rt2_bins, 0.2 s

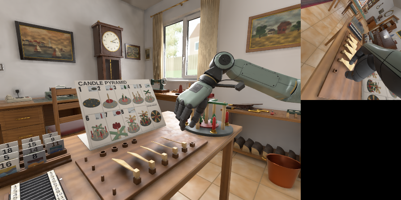R 321 413 95, 26 5 -96, -20 98 -1, 16, tips 19 32 149, 21 81 150, 8 53 89, -13 48 80. Camera -105 724 273, 92 -35 -16, -35 -94 -1

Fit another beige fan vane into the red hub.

0 115 145 116 127 129 137 221 128 128 128 128 128 128 128 128 128 128 128 128
